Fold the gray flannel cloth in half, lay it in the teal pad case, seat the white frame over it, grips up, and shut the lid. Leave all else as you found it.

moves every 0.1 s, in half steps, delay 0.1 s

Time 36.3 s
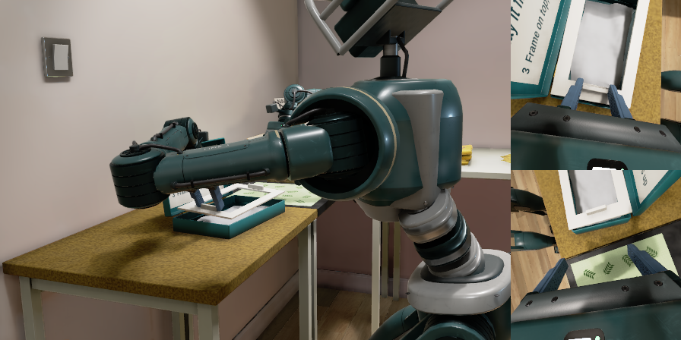C510 R513565631475586456414501551110e600524640 L470576564522585549586506450046e452539463

L490506501
L494508500
L496510499
L497510499
L501510496
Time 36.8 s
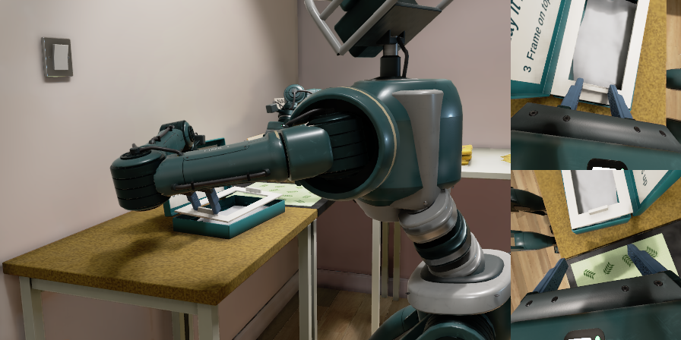C510 R513565631475586456414501551110e600524640 L468578564522585548586506450046e452540463

L502510495
L502510495500502500500
L502510495
L501510497499500498500
L501510497497500499500
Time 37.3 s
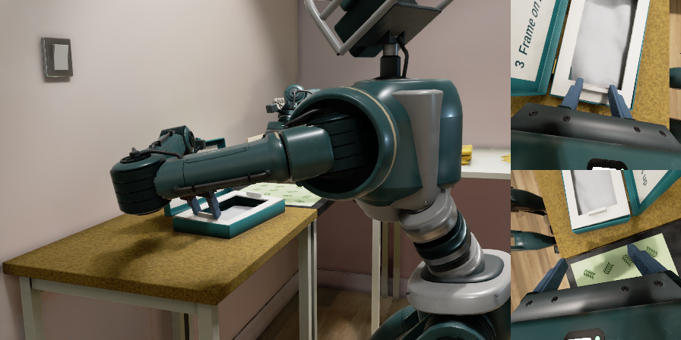C510 R513565631475586456414501551110e600524640 L469581563522585548586506450046e452541462

L501510497496502499500
L499510498495502498500
L499510498494502496500
L501508497492500496500
L501508497
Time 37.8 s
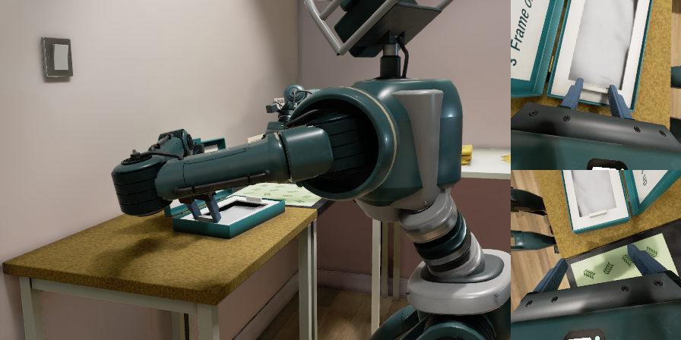C510 R513565631475586456414501551110e600524640 L468584563525586545586502450046e452542463

L499508498497500499500
L499508498497500499500
L499506498
hold
hold
L500500500500500500500
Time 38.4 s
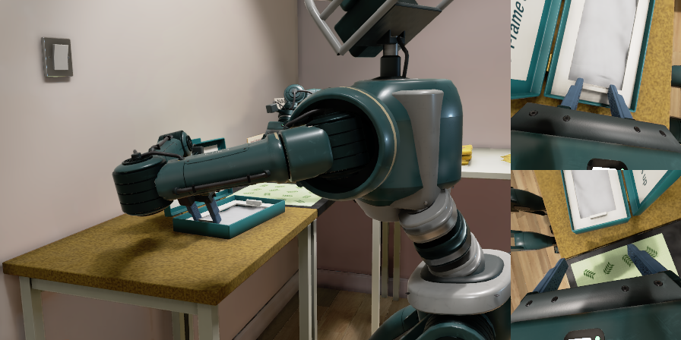C510 R513565631475586456414501551110e600524640 L469585563525586543586500450046e453542464

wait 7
L500502500500500500518
L500504500500500500520
L500500500
L500494500
L499482498
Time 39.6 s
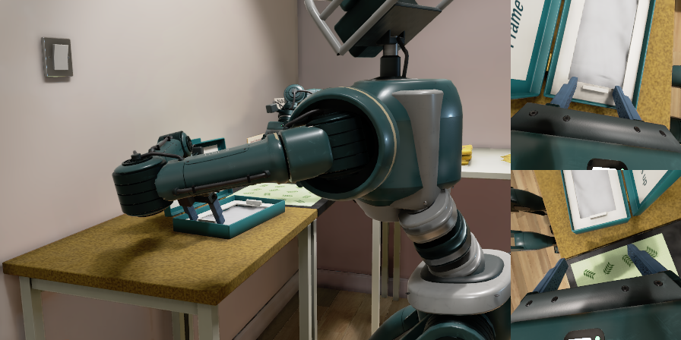C510 R513565631475586456414501551110e600524640 L469585563525587543586500450066e453543464

L499470496500500500492
L499454496499500503500
L500440500498500507488
L503428509498500511500
L507422519496498518495
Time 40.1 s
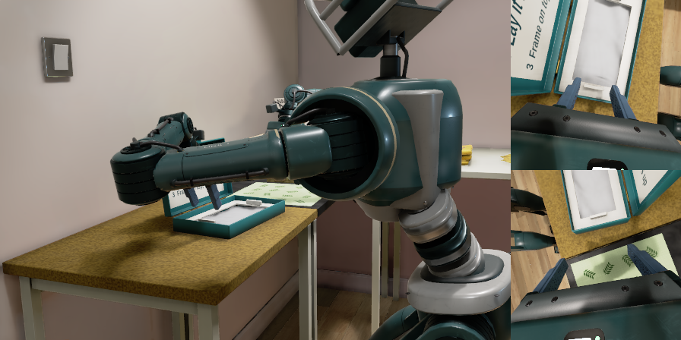C510 R513565631475586456414501551110e600524640 L468572563521588542586503450054e452536466

Re500500500 L510416528492498526500e501426551
L513412536492498530497
L510416545490496533500
L504418554493494534500
L494428561495494534500
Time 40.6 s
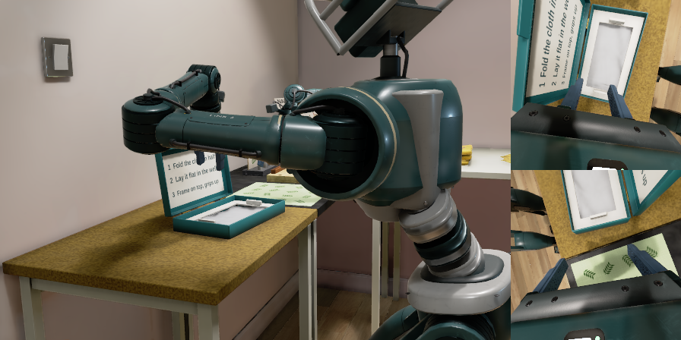C510 R513565631475586456414501551110e600524640 L471549573495593536584523452046e455516483

L484434569497496533500
L472448571499496528500
L463462570499496522500
L458476561499496515500
L460486550501498510500
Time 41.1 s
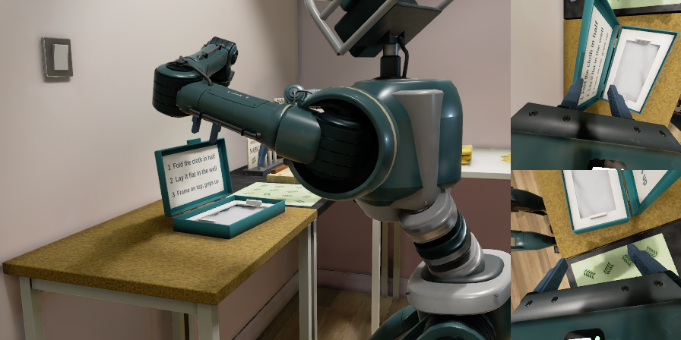C510 R513565631475586456414501551110e600524640 L464537590474591533579540454046e463506499

L468494535502500506500
L478498521501500504500e511494513
L489500510
L497500503
hold
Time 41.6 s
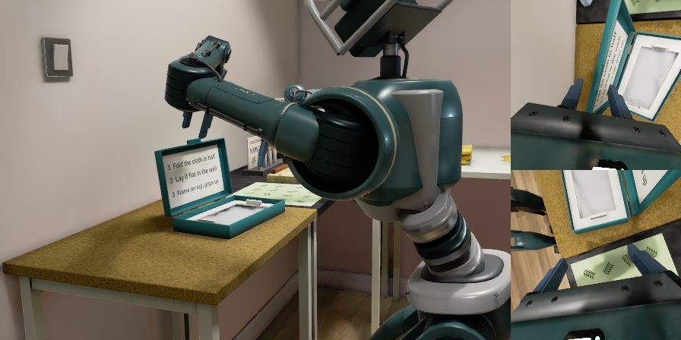C510 R513565631475586456414501551110e600524640 L458536597470589534578544454046e468504506

hold
L497508503
L495516504
L490530508
L487540511
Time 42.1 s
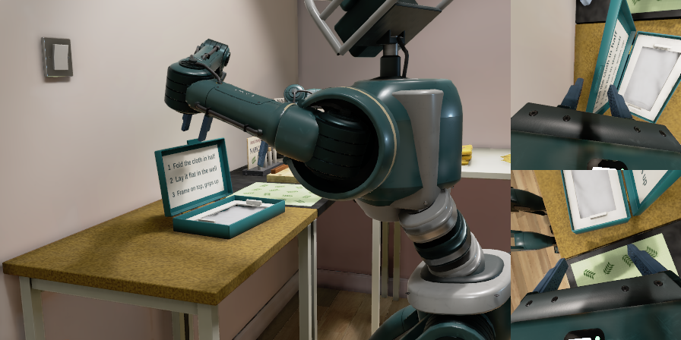C510 R513565631475586456414501551110e600524640 L457538597470589534578544455046e468505506

L489546512
L494544508
L506532498
L519520489
L539508478502498499500
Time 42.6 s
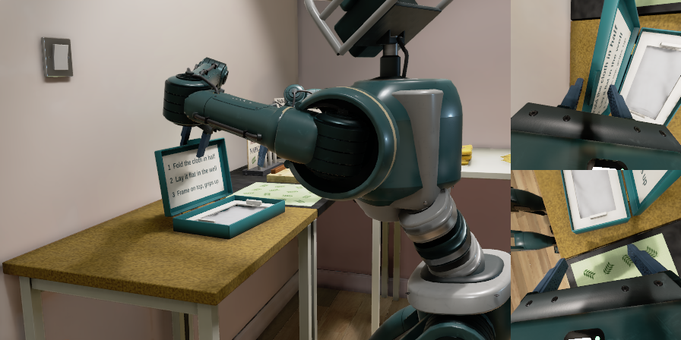C510 R513565631475586456414501551110e600524640 L457549598469589534578544455047e466511506

L555502468e490486476
L565506462501500502500e489488474
L569510461503502503514e488494477
L572516462508504506500e488498479
L572526462512504509522
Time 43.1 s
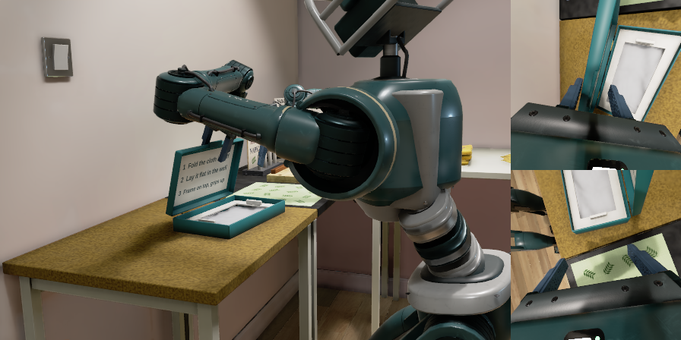C510 R513565631475586456414501551110e600524640 L474550589467587538576548456057e462509499

L566542464512504509500
L562552466511502507500
L555562468508502504500
L545568471503502503500
L534566477
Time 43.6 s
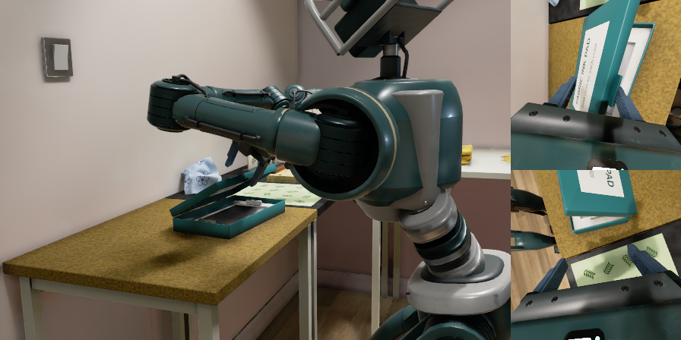C510 R513565631475586456414501551110e600524640 L489563581463581546572556459070e461513498

L526560484
L519552489499500498500
L514544491497500497500
L512530492492498494500e503506508
L512518492488498491500
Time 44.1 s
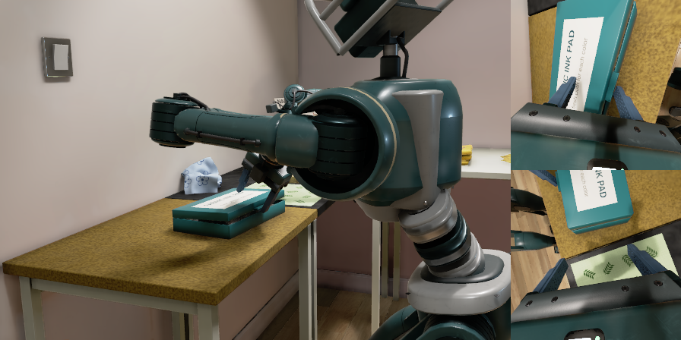C510 R513565631475586456414501551110e600524640 L494577577464582545572555458070e461520501

L515508488482496485500
L517498488476496481500
L521490486471496478500
L523490486471496476500
L523490486471494478500
